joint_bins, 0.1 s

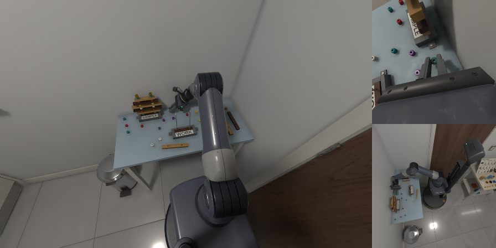R joints 8 70 55 51 66 64, 668 78 36, 11 70 -70, 99 -15 0, 16. Torso joints 462. Base. Head -14 53. Camera 14 135 720, 59 -15 -80, -25 -97 0

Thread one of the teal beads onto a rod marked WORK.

128 123 128 123 138 124 1 128 128 128 128 128 128
